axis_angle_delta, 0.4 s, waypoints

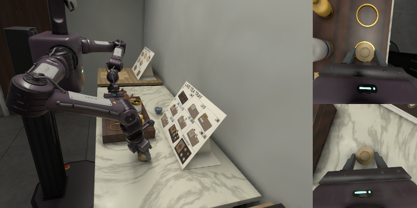R 399 -392 20, 32 19 -93, 50 -87 0, 57. L 295 -77 75, 0 -43 -91, -100 1 0, 57. Base. Camera 238 -1038 596, 27 86 -43, 96 -27 7

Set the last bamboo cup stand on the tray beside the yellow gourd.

right position: 0.0 0.0 0.0; rotation: -0.50 -0.79 0.35 0.1; gripper: 4.7
left position: 0.0 0.0 -0.1; rotation: 0.38 0.92 -0.10 0.2; gripper: 7.3
base: 0.0 0.0 0.0
